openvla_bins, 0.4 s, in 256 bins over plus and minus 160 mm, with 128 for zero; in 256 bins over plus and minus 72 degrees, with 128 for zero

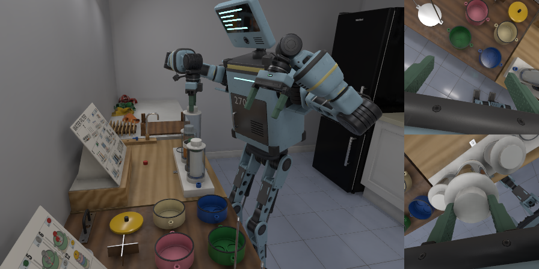R -45 -128 1221, -2 94 33, 14 -32 94, 49. L 186 -78 820, -39 92 8, -53 -30 79, 110. Base. Camera 654, 1 -94 -33

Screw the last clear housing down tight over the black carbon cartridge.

128 184 149 128 128 128 86 128 128 128 128 128 128 255 128 128 128
